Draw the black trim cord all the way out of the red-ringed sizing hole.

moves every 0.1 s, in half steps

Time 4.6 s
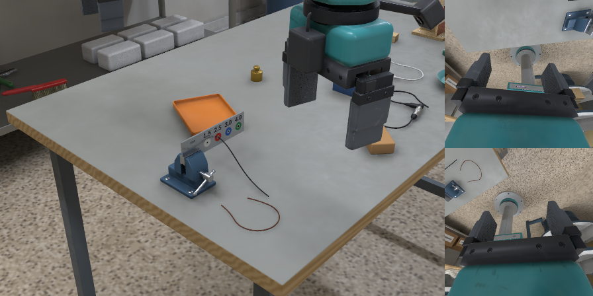C531 R527568380500600500548500412094 L447575489500600500548500412094

R500500500500500500489
R495504512500508500500
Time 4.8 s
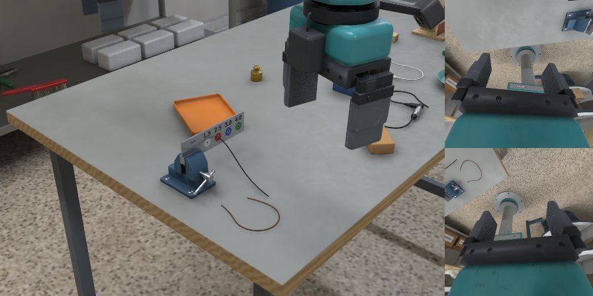C531 R527568380500600500547500412089 L447575489500600500548500412094

R489508531500520500479
R482516556500528500500
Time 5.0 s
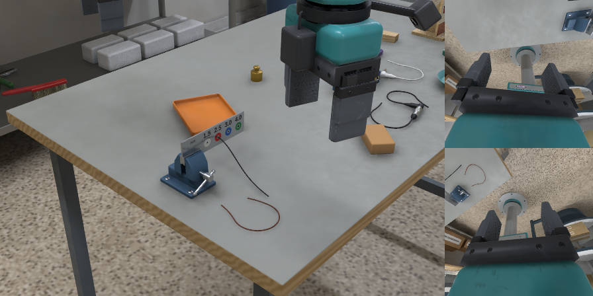C531 R525569385500600500539500408072 L447575489500600500548500412094

R475522579500534500487
R471526589500536500500
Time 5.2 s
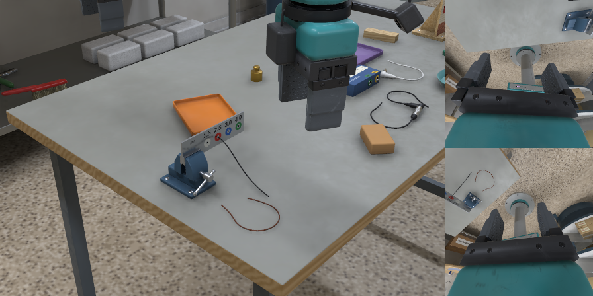C531 R522572394500600500527500404062 L447575489500600500548500412094

R470528591500536500488
R470532591500536500500
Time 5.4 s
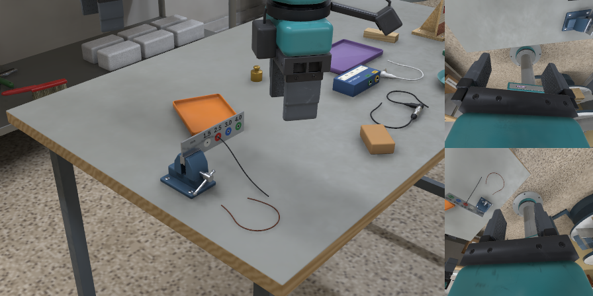C531 R519575404500600499513499401051 L447575489500600500548500412094

R470532591502538499487
R470534591502538499500
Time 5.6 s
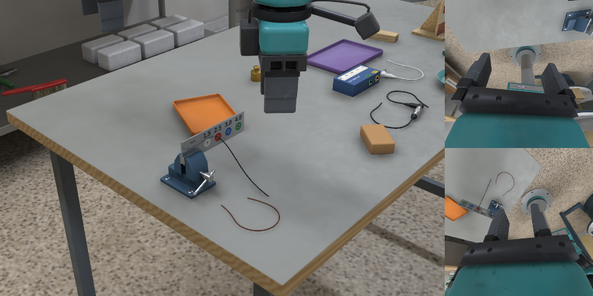C531 R515579414500600500498500400040 L447575489500600500548500412094

R471536587500536500487
R471540589500536500500
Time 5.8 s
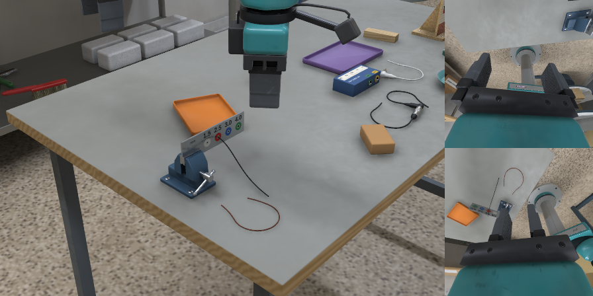C531 R512583424500600499484499401030 L447575489500600500548500412094

R471542587502536499500
R472546584502536499500
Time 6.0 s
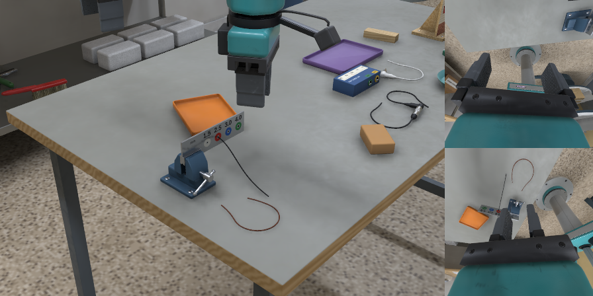C531 R509588433500600500471500404030 L447575489500600500548500412094

R473550580500536500500
R475556575500538500500
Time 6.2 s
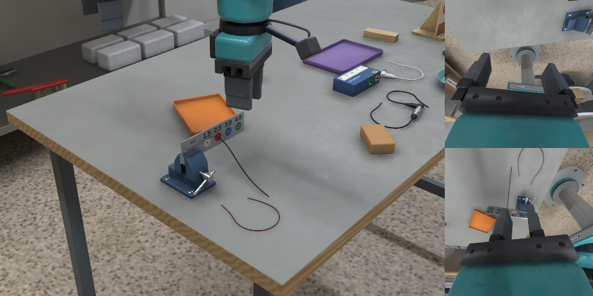C531 R506594442500600499457499409030 L447575489500600500548500412094

R480558563502538499500
R484560549502534499500
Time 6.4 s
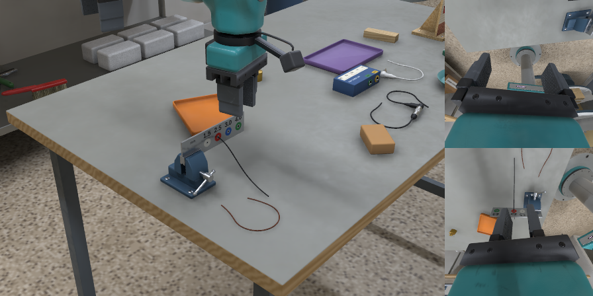C531 R504600448500600500445500417030 L447575489500600500548500412094

R489556533500530500500
R493546519500526500500
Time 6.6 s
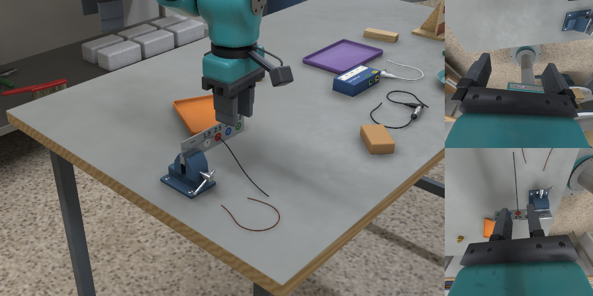C531 R503606451500600499436500423030 L447575489500600500548500412094

R497534509502520499500
R499522504502512499500
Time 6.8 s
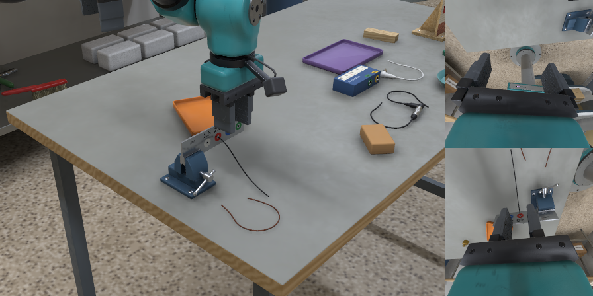C531 R503609452500600500431500428030 L447575489500600500548500412094

hold
hold
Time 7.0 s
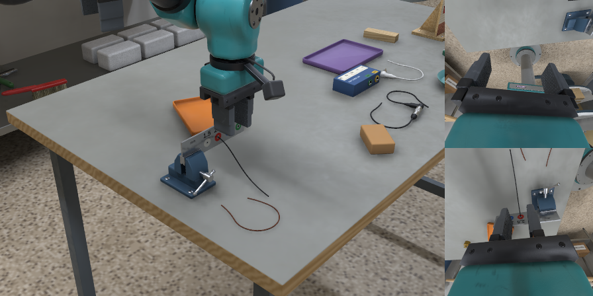C531 R503610452500600500430500428030 L447575489500600500548500412094

R500504500
R499530504
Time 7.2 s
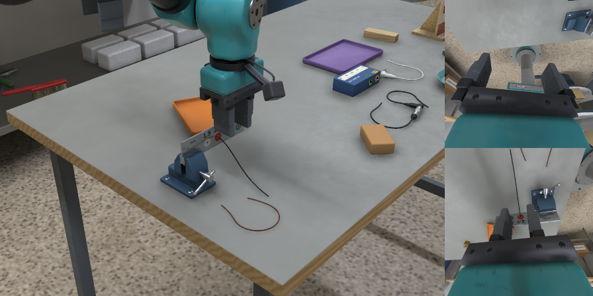C531 R503611452500600500430501428030 L447575489500600500548500412094

R500558506
R500566506
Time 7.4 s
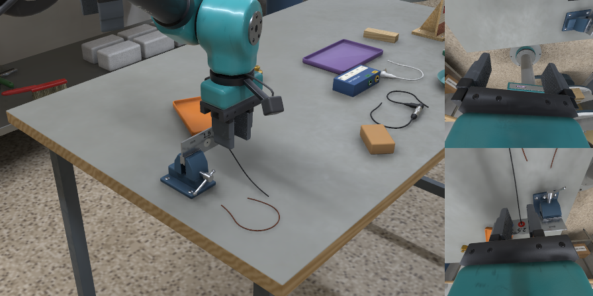C531 R503618453500600500430500428030 L447575489500600500548500412094

R501552504
R499532503
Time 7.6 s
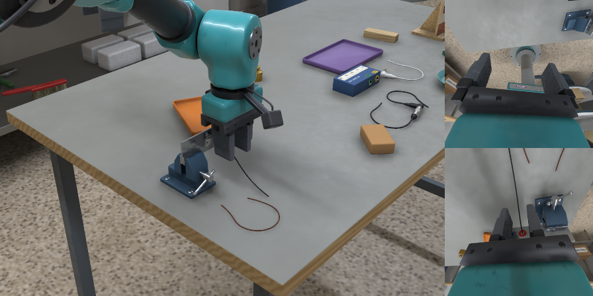C531 R503624454500600500430500428030 L447575489500600500548500412094

hold
hold
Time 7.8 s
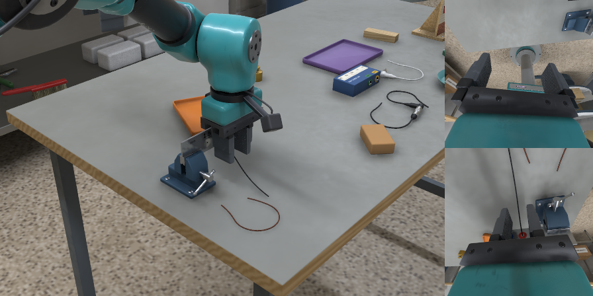C531 R503624454500600500430500428030 L447575489500600500548500412094

R500500500500500500470
hold
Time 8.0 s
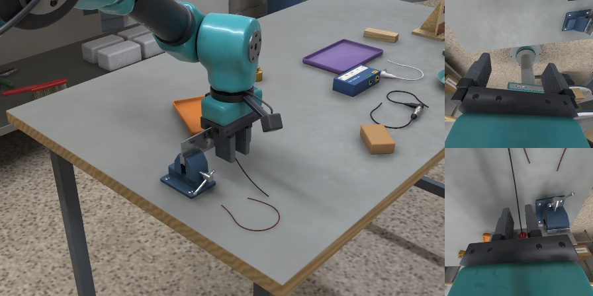C531 R503624454500600500430500428020 L447575489500600500548500412094

hold
hold
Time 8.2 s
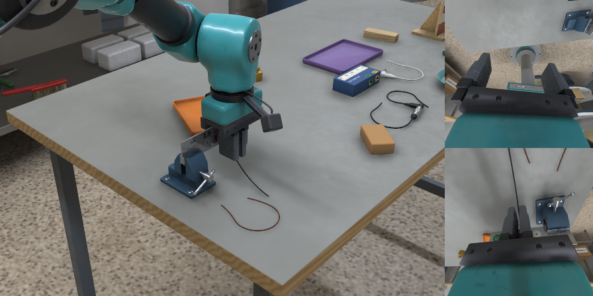C531 R503624454500600500430500428002 L447575489500600500548500412094

hold
hold
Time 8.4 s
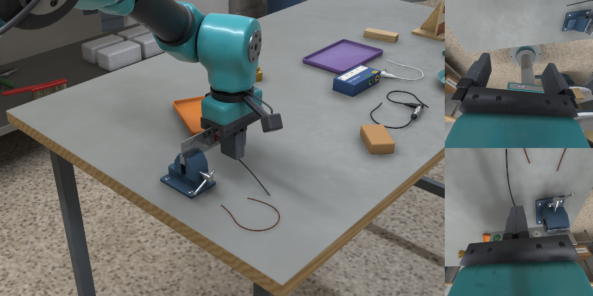C531 R503624454500600500430500428000 L447575489500600500548500412094

hold
hold
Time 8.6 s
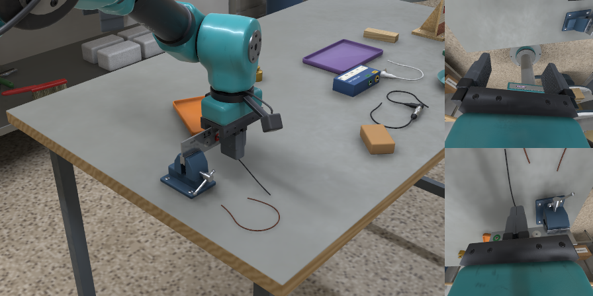C531 R503624454500600500430500428000 L447575489500600500548500412094

R506498494
R514496485
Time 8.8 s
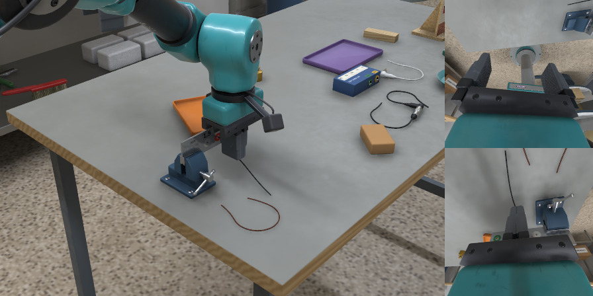C531 R504624453500600500430500428000 L447575489500600500548500412094

R522494478
R527494473
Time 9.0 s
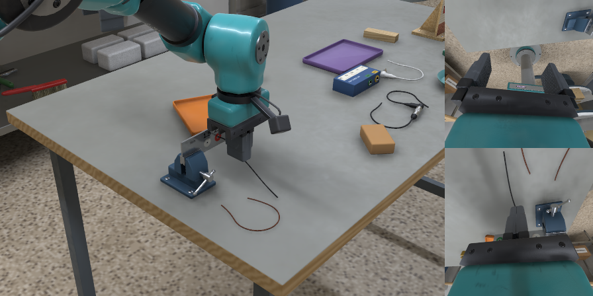C531 R506623450500600500430500428000 L447575489500600500548500412094

R537496465
R542496460
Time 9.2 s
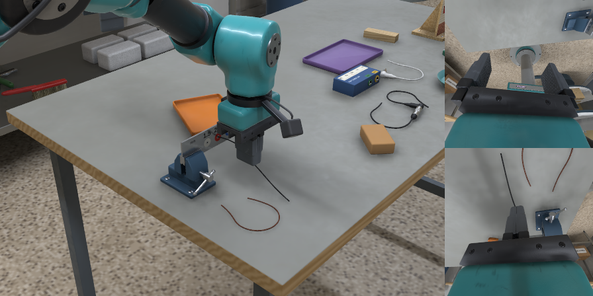C531 R510623446500600500430500428000 L447575489500600500548500412094

R543498457
R546500458
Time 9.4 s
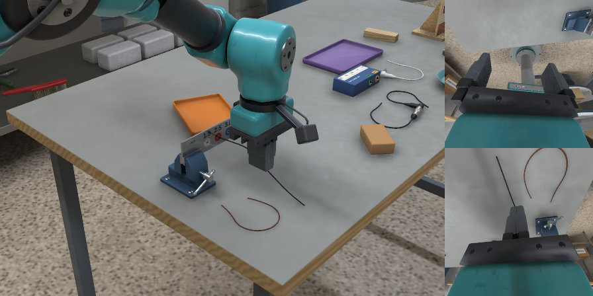C531 R515622441500600500430500428000 L447575489500600500548500412094

R546510467
R545522475
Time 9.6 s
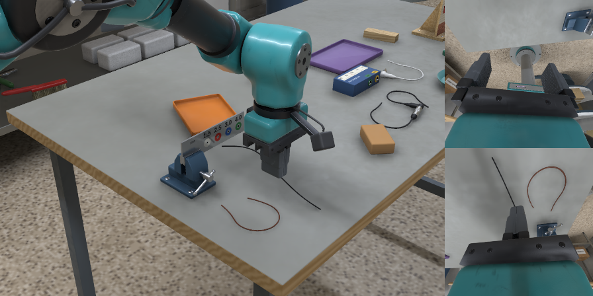C531 R520624438500600500430500428000 L447575489500600500548500412094

R533536485
R520542491
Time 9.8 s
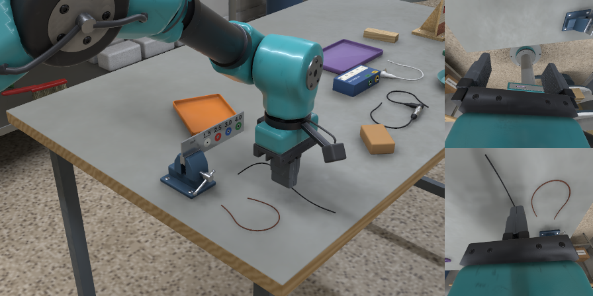C531 R523628437500600500430500428000 L447575489500600500548500412094

R509538495
R503526497
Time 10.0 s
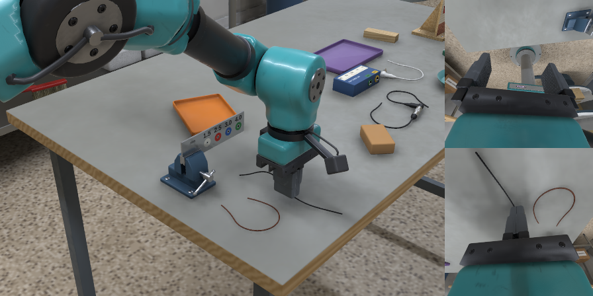C531 R524632436500600500430500428000 L447575489500600500548500412094

R500514500
hold
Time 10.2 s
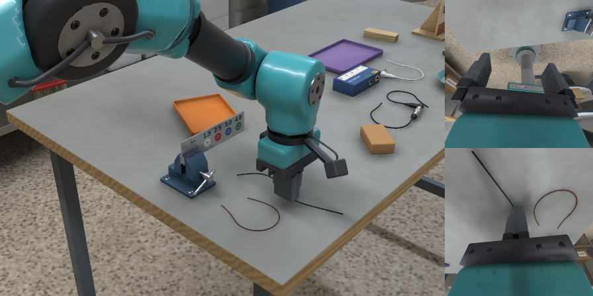C531 R524633436500600500430500428000 L447575489500600500548500412094

hold
hold
R501500502500500500520
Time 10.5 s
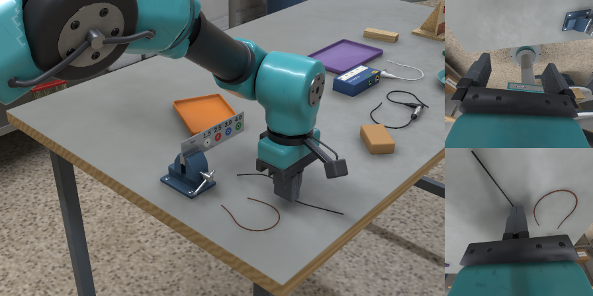C531 R524633436500600500430500428000 L447575489500600500548500412094

hold
hold
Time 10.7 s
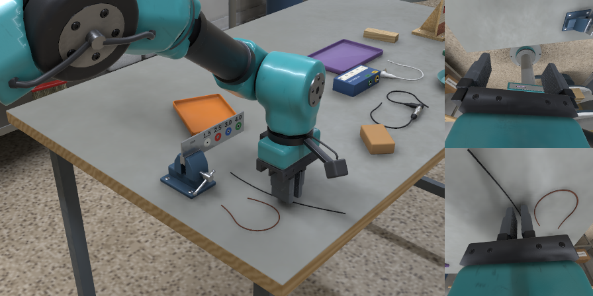C531 R524633436500600500430500428016 L447575489500600500548500412094

hold
hold
hold
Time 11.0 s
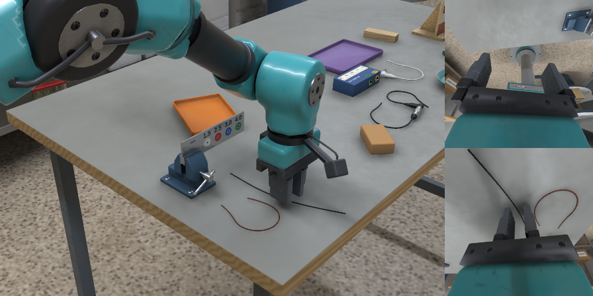C531 R524633436500600500430500428020 L447575489500600500548500412094

R500490500500500500519
R500470500
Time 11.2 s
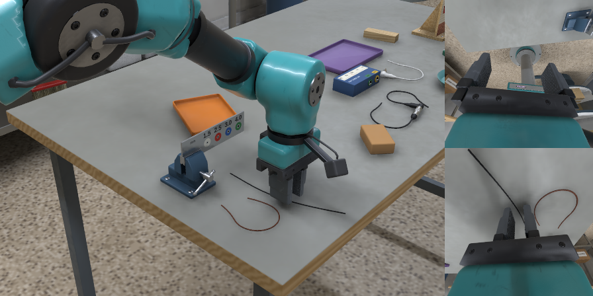C531 R524632436500600500430500428021 L447575489500600500548500412094

R500444500500500500535
R498420501
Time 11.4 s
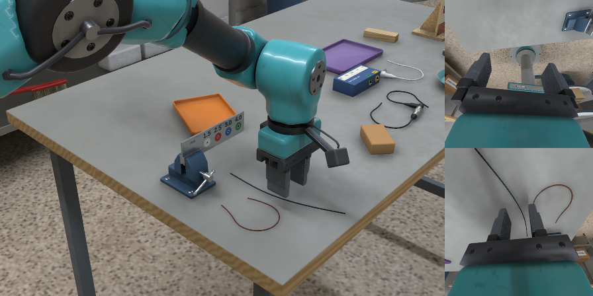C531 R524627436500600500430500428040 L447575489500600500548500412094

R499406498500500500536
R499404498
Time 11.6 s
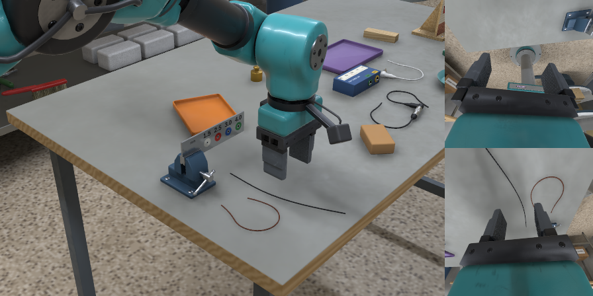C531 R524616436500600500430501428058 L447575489500600500548500412094

R500412500498500501536
R498430501
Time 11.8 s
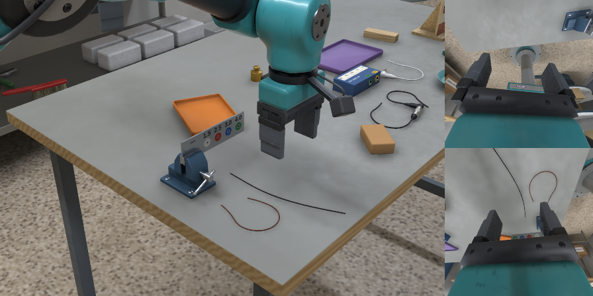C531 R524606436500600500430500428076 L447575489500600500548500412094

R500456500
R500480500
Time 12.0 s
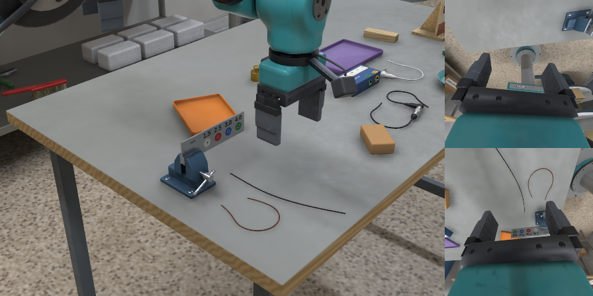C531 R524601436500600500430500428093 L447575489500600500548500412094

hold
hold
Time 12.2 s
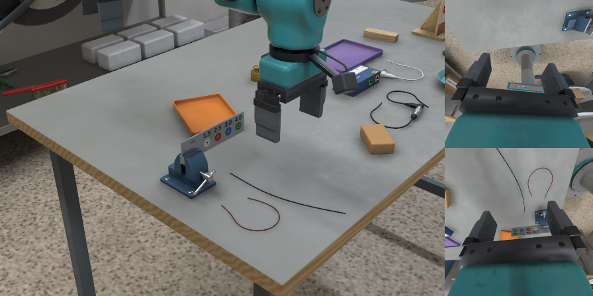C531 R524600436500600500430500428094 L447575489500600500548500412094

hold
hold
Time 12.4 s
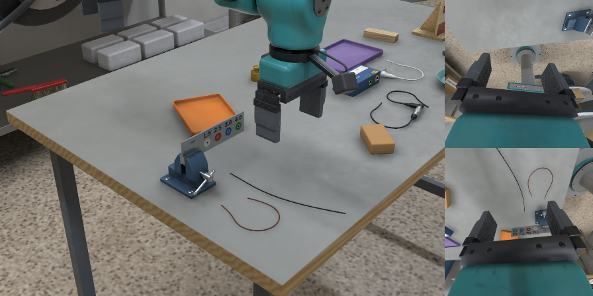C531 R524600436500600500430500428094 L447575489500600500548500412094

hold
hold
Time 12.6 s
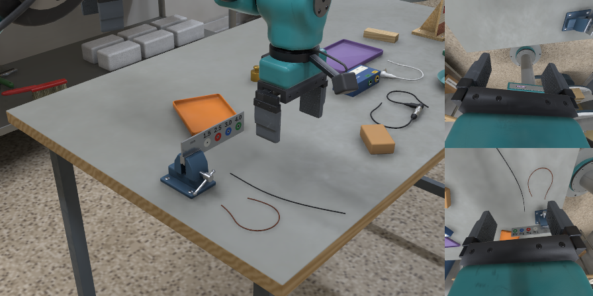C531 R524600436500600500430500428094 L447575489500600500548500412094

hold
hold
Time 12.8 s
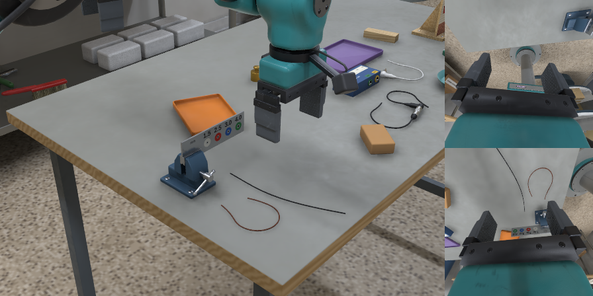C531 R524600436500600500430500428094 L447575489500600500548500412094

done
